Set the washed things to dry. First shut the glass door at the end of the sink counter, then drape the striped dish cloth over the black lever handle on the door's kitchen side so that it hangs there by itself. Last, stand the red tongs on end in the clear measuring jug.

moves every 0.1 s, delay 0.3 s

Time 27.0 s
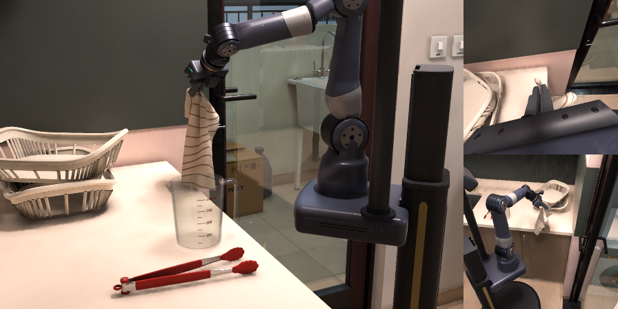C517 R471571634459571558581500558004e579504612

R511501510500502500500
R520501521500504501500
R529502531501505502500
R534503537501506503500
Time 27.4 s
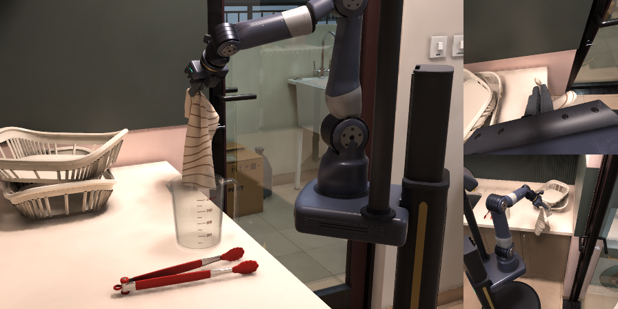C517 R471571634459571558581500558004e580504612

R537503540501507503500
R537502540501508502500
R537503540501508502500
R537503540501507502500
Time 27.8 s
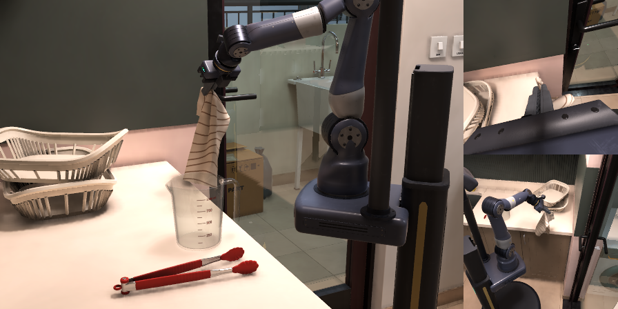C517 R486572650462568562587503550004e592505612

R538503541501507502500
R538503540501508503500
R537503540502508503500
R537503540502507502500
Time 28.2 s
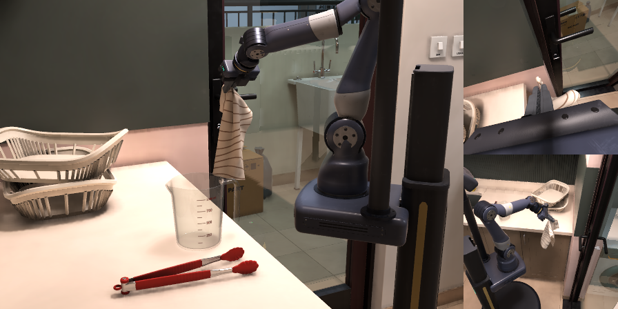C517 R500573665466567567591505541004e602507606

R538503542501507502500
R538503542501508502500
R538503541501508502500
R537503541501507502500
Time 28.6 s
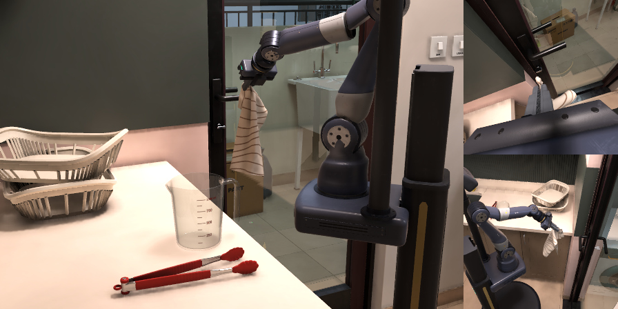C517 R518575685471563572595509530004e603508597

R535503543501507502500
R531503545501507502500
R525504546501506501500
R518504545500504501500
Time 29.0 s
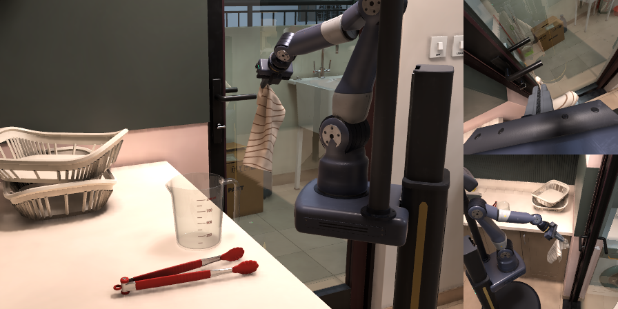C517 R532576700477561575597511521004e594507594

R510505544500503501500
R505505544
R500506543
R496506543
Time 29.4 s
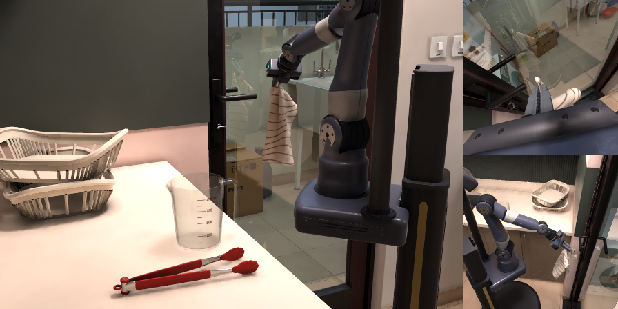C517 R541578719481560578598513513004e584504607

R493506542
R490506539
R483505527501498499500
R476503513501495498500
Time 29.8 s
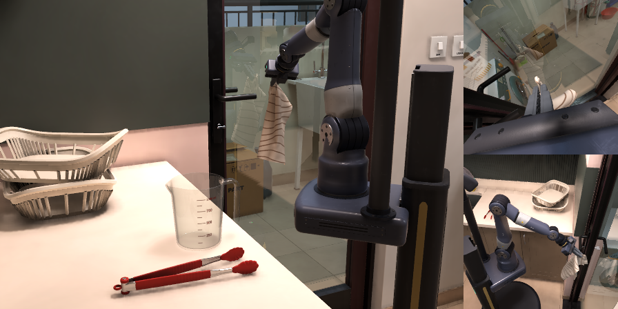C517 R538581740482560578598513513004e577505624

R472501500502494497500
R472501493502494497500
R471501490502494497490
R470501489501494497500
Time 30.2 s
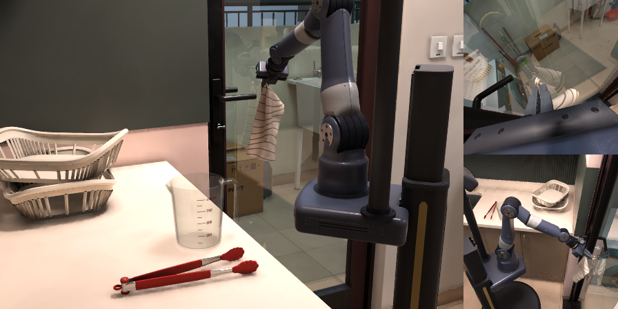C517 R530583746480560577598511517004e573507633

R470501489501494498500
R470501490502493498500
R470500489502493498500
R472498487501494498500
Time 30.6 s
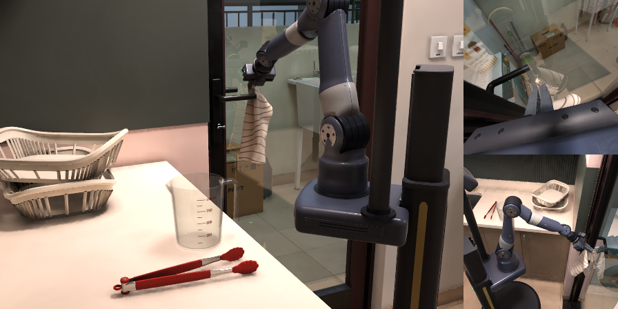C517 R514584740476559577596504526003e570507632

R479494481501496498500
R488490475
R498493470500499500500
R505500468
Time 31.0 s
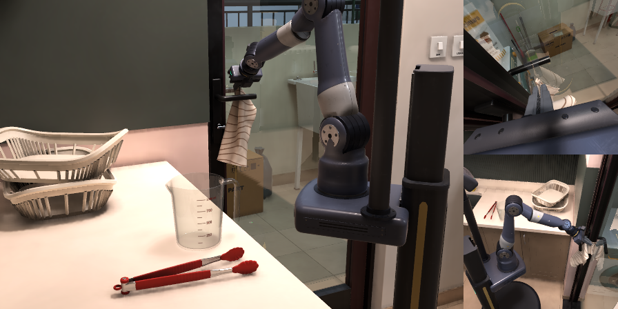C517 R503583735473559576594500533003e567507630

R509507469498499499500
R510513470496499499500
R511521474493500498500
R511527477491500496500
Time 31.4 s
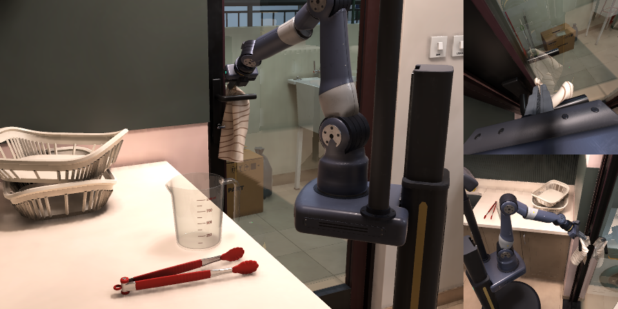C517 R502582719472559576594500535003e573505622

R510529482492500496500
R508526486494500498500
R507521488
R506517490
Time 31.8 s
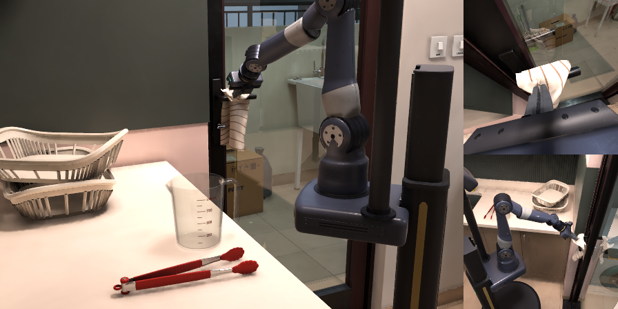C517 R505590709474567570594500535003e575505619

R504510495
hold
hold
R502500501
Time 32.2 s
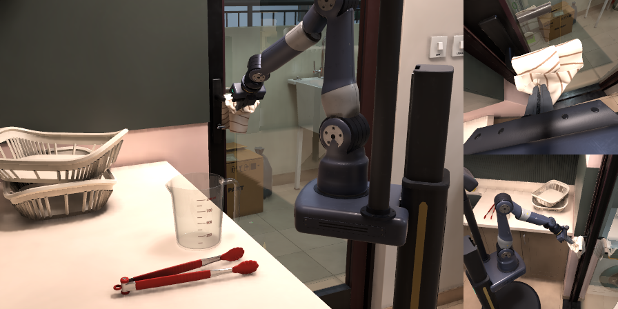C517 R508599704475569568594500535003e574505619

hold
hold
hold
hold
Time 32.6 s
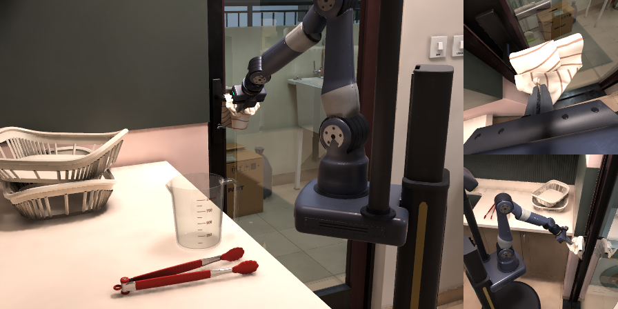C517 R508599704475569568594500535003e574505619

hold
hold
hold
hold
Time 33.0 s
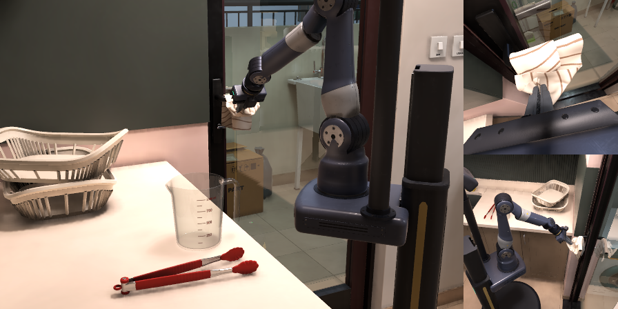C517 R508599704475569568594500535003e574505619

hold
hold
hold
hold
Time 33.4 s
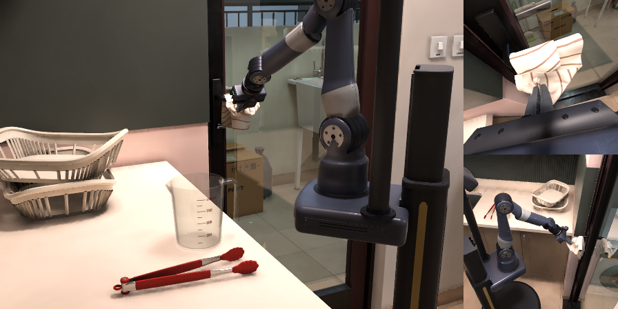C517 R508599704475569568594500535003e574505619

hold
hold
hold
hold
